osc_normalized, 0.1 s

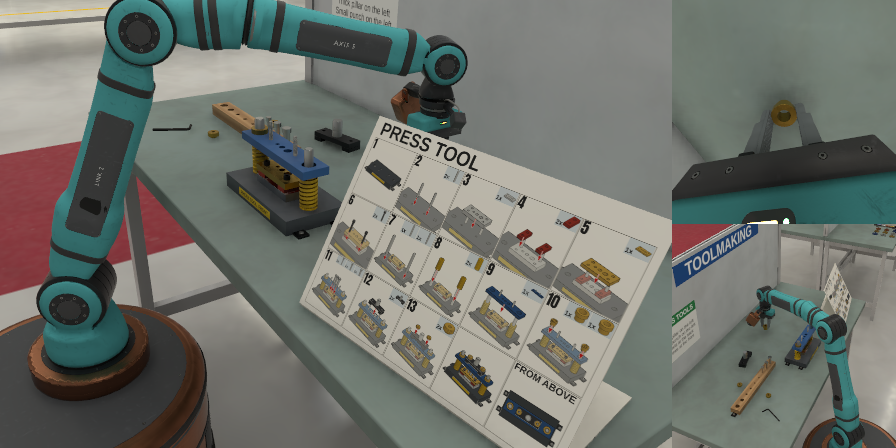R 536 -588 914, 0 0 -100, -92 39 0, 32. Base. Camera -568 -1053 1418, 74 47 -48, 54 -84 3

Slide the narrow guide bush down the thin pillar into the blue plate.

[-0.083, 0.036, 0.077, 0.000, 0.000, 0.000, 0.59, 0.000, 0.000, 0.000]
